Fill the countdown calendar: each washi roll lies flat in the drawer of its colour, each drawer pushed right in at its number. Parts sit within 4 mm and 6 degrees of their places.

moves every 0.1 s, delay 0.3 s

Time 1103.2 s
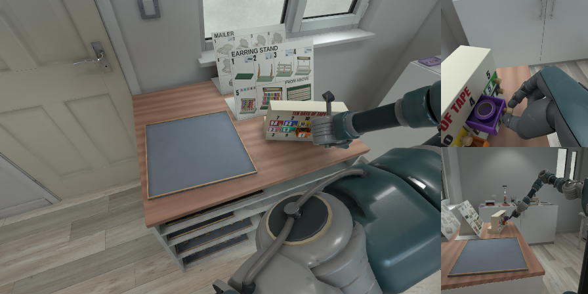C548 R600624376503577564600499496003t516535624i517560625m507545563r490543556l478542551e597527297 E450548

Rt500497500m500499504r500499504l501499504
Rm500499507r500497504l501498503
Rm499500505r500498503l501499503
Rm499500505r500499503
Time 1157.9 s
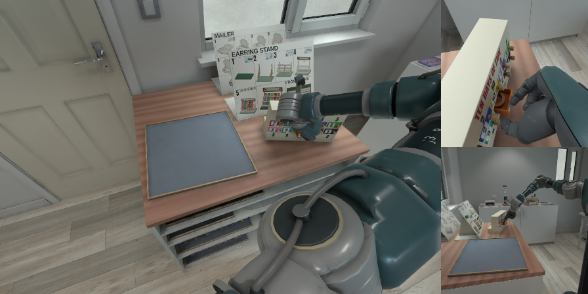C548 R574621382500581559598511485013t515527625i516566626m506544574r490540566l479539560e596537305 E450548

R498501500
hold
hold
R500500501
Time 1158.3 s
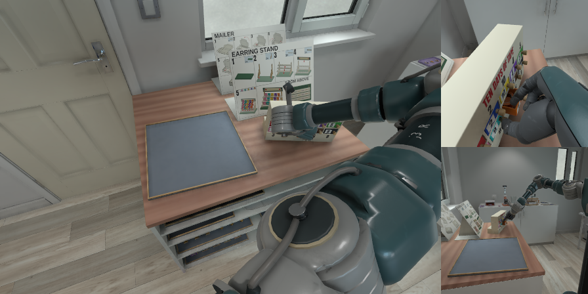C548 R573622384503577564600500496013t515527625i516566626m506544574r490540566l479539560e593538309 E450548

R500500503
R499501506
R499502508t500503500i500497500
R500502508t500505500i500495500
R500502505t500505500i500495500
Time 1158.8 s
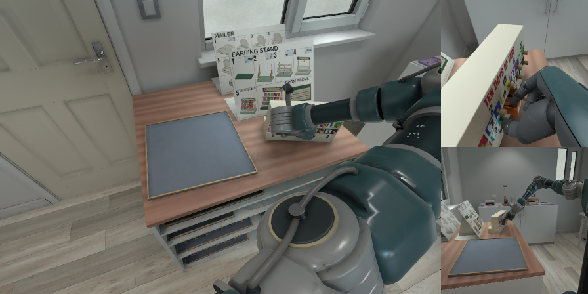C548 R573622385503577564600500496013t515527625i516566626m506544574r490540566l479539560e593538310 E450548

Rt500505500i500494500
Rt500505500i500494500
R499499499t500505500i501494500
Rt500500499i501495500
